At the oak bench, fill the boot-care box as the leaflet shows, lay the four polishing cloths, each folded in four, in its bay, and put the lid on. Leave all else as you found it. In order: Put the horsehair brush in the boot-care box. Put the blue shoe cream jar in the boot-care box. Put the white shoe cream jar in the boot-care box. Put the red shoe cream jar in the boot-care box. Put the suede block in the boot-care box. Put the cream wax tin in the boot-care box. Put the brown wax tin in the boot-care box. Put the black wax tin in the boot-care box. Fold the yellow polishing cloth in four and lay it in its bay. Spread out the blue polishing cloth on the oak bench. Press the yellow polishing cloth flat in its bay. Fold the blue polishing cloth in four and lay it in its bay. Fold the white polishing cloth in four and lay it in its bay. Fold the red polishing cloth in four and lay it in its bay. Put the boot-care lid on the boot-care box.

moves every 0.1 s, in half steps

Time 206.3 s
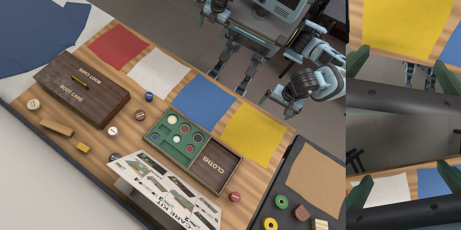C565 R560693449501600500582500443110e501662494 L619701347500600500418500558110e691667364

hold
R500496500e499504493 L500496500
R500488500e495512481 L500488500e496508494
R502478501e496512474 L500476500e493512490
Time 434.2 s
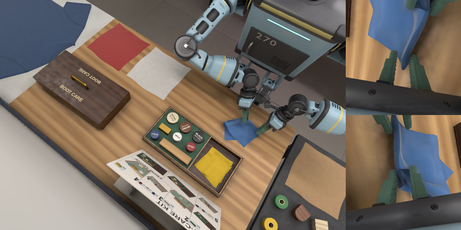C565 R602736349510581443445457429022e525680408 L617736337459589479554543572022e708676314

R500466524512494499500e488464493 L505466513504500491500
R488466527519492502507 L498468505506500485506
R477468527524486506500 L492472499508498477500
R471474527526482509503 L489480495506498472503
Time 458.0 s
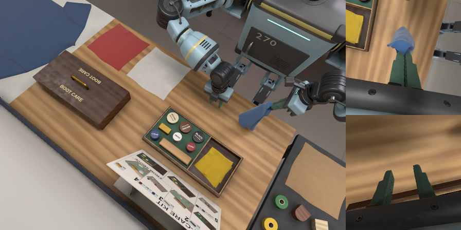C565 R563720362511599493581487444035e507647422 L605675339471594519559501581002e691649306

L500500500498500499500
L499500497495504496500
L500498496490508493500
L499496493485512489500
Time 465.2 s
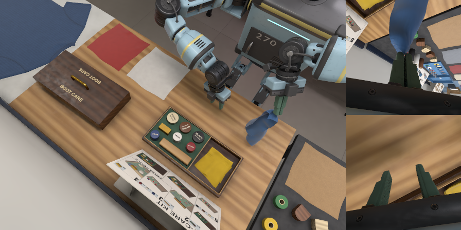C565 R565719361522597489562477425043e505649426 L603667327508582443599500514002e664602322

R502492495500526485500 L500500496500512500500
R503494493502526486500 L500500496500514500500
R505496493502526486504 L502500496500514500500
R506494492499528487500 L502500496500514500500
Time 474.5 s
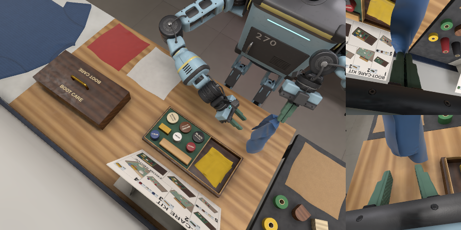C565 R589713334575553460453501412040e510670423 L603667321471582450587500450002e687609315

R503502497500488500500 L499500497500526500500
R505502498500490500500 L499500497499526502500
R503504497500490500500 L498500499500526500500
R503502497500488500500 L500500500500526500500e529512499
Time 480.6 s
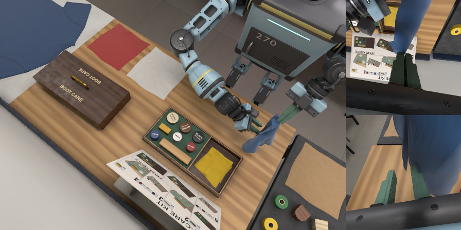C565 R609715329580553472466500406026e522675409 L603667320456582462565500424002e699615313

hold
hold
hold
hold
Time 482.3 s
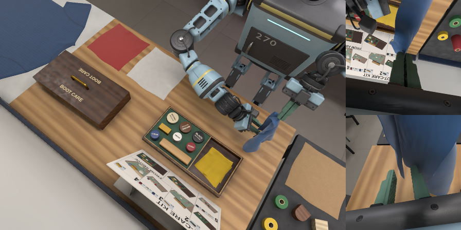C565 R609715329580553472466500406026e522675408 L604667323465582454580500440002e692611314

L500500509500482500500
L501498507500480500500
L503498508500480500500
L502500510500482500500
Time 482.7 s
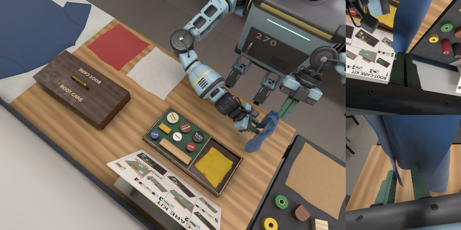C565 R609715329580553472466500406026e522675408 L605667325473582449588500453002e686608315

L501500507500486500500
L502500505500490500500
R500500500500500500497
hold
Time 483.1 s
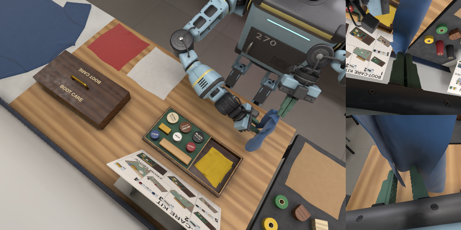C565 R608715329580553472466500406023e522675408 L605667326476582447591500458002e683607316

hold
hold
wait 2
R499500497500500500493
R498500495500500500490
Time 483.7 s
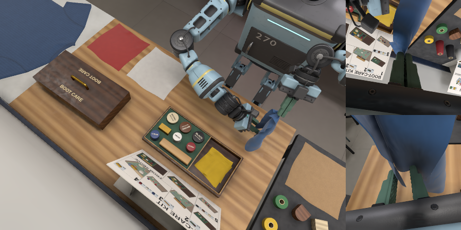C565 R608715329580553472466500406020e522675408 L605667326476582447591500458002e683607316

R499500493500500500490
R497500492500500500494
R497500492500500500495
R499500493
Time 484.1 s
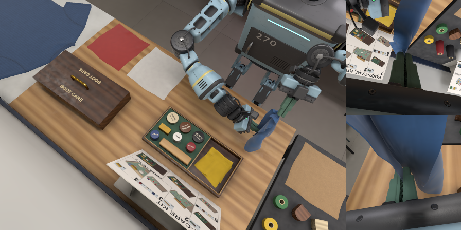C565 R608715328580553472466500406002e523675408 L605667326476582448591500458002e683607316

hold
hold
hold
hold
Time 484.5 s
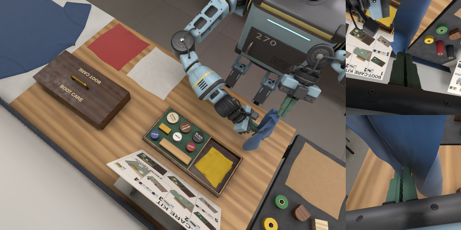C565 R608715327580553472466500406002e523675407 L605667326476582448591500458002e683607316

hold
hold
hold
hold
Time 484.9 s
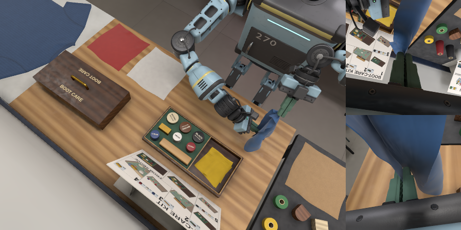C565 R608715327580553472466500406002e523675407 L605667326476582448591500458002e683607316

hold
hold
R489498506501502503500 L501500498503492499500
R477496512502502505500 L502502496507486499500
R466492518503504508500e475468513 L502504496510482498500e488494503
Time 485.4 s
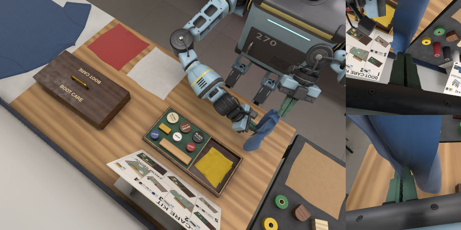C565 R605715328578555471465500406002e521674409 L605667325479583448593501463002e682607316

R460492522504504511500e470462518 L502504496510478498500
R457490523504504511500e471464520 L502502495510476498500
R460490522504504511500 L502504495510476498500
R461488520504504511500 L502504495512474499500
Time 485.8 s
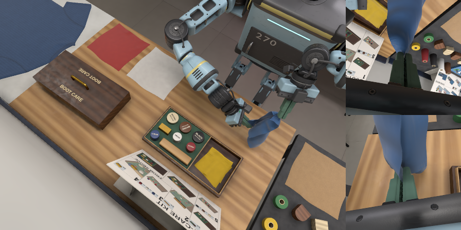C565 R596713333573562470462500407002e515666413 L606668324489587452598501480002e679606316

R461488520506504511500 L502504495512474499500
R462486518507504514500 L502506495512474499500
R464484517506504516500 L502506495513472499500
R467482516506506516500 L502506495513472501500
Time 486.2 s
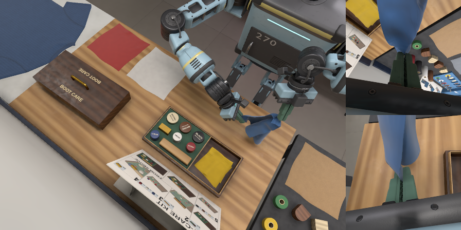C565 R588710338565570471459500409002e510657417 L606669323499591459600501501002e677608316

R468480514508506517500 L502506495513472501500
R468478512508506517500 L502506495513474501500
R468478512508506517500 L502508495513474501500e501502498
R468476512508506517500 L502510495512472503500
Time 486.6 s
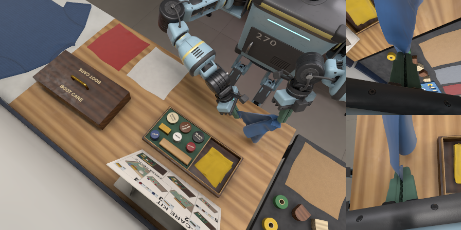C565 R581705341555579472454500411002e509648419 L606671322506595469598501521002e676609315

R468474512509506519500 L501508494511472505500
R471474511511506520500e506444496 L501510494513472506500
R474470510512506518500e509444495 L501512494513472506500
R474468508511508520500e508456497 L501514494511472505500
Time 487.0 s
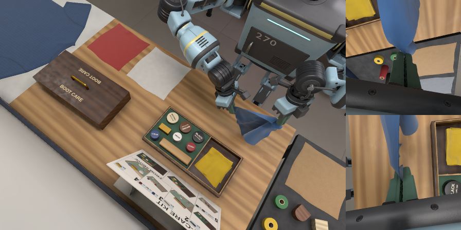C565 R575700343543587476451500413002e509636419 L606673321508597478592501540002e677611314

R474468508511508520500e511458494 L501512494511474505500
R477466507513506521500 L500512496510474507500
R479464504513506521500 L500512496510472507500
R483460504513506521500 L501514494509472508500
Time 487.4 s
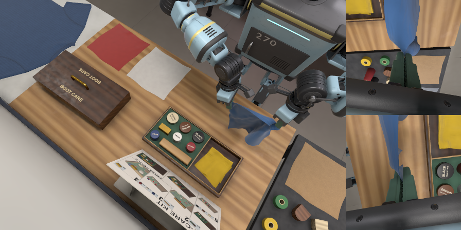C565 R570691345526595483445500416002e512627418 L606676319507599490580501560002e679614312

R483458504513506521500 L501514494509472510500
R486458503515506522500 L500512496509472508500
R488458501515506520500 L499512497509474508500e515506496
R491466500511506516500 L499510497508478508500
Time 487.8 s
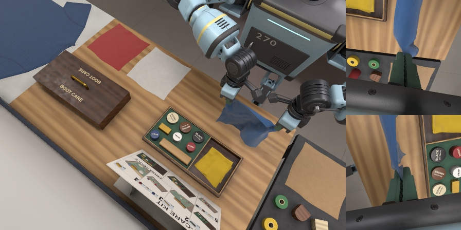C565 R567682346511599493442501419002e518618414 L606679318502600498565501576002e682617311

R493476501508504512500 L499506497504484506500
R495488502
L498502499500498500500
hold
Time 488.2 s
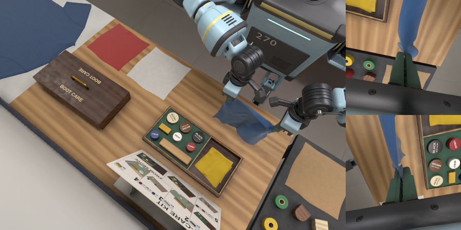C565 R566678346505600496440500420002e521615412 L606680318499600500560501580002e683618311

L500500500
hold
hold
hold
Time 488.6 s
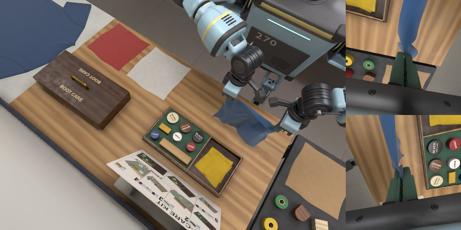C565 R566678346505600496440500420002e521615412 L606680318500600500559500580002e683618311

hold
hold
hold
hold
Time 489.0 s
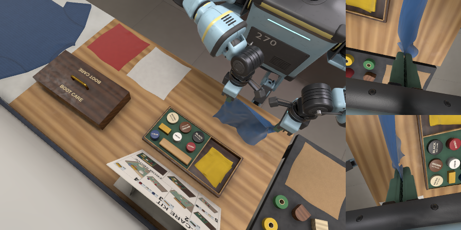C565 R566678346506600496440500420002e521615412 L606680318500600500559500580002e683618311

hold
hold
hold
hold
R495500498501500503500 L498506495
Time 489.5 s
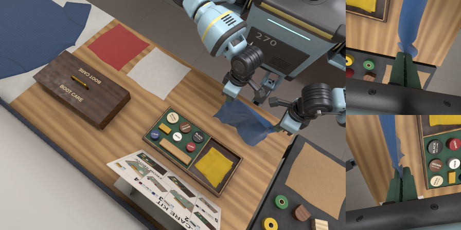C565 R566678346506600496440500420002e521615412 L606680318500600500559501580002e683618311

R489502495 L495510491
R486504492503500503500 L495516487
R482504492505500504500 L494520484
R482504492504500506500 L492522483
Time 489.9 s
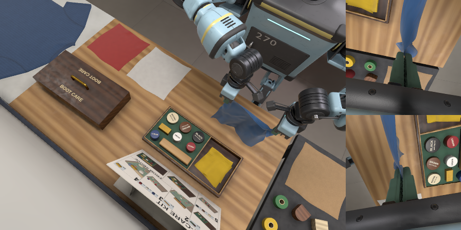C565 R563679345503600499440501420002e521616411 L605683316499600500560500580002e682620310

R482504492502500505500 L492518483
R484502493503500503500 L495516487
R487502494 L498512490
L499506493
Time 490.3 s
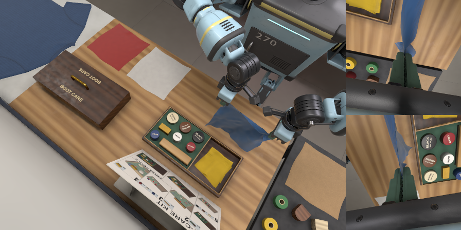C565 R560680343501600501440501420002e522616410 L603686313499600500560500580002e680622309

R497500501499500502500
hold
R497498501
hold
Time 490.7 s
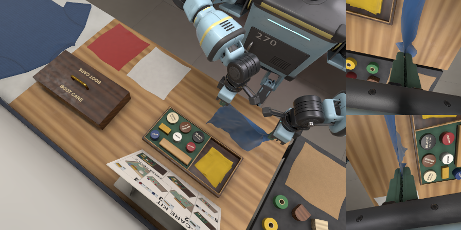C565 R560680343500600500440500420002e522616410 L603686313499600500560501580002e680622309

hold
hold
hold
hold
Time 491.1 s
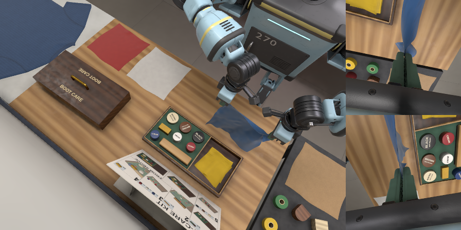C565 R560680343500600500440500420002e522616410 L603686313499600500560501580002e680622309

hold
hold
hold
hold
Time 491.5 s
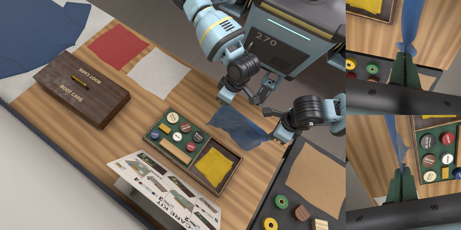C565 R560680343500600500440500420002e522616410 L603686313499600500560501580002e680622309

hold
hold
hold
hold
